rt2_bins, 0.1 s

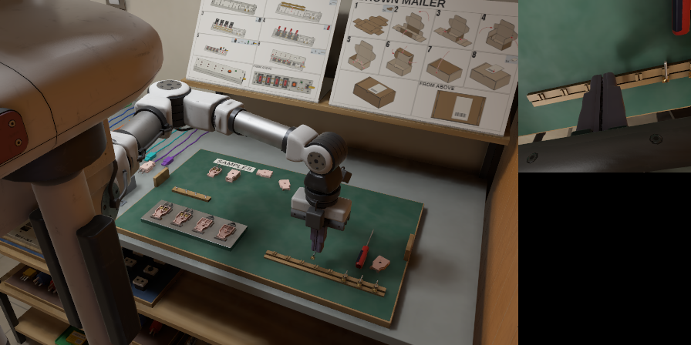R 567 -283 870, 0 0 -100, 0 -100 0, 0. Base. Camera -130 -481 1505, 76 37 -54, 43 -90 0

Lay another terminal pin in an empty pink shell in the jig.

0 130 150 129 128 128 128 255 128 128 128
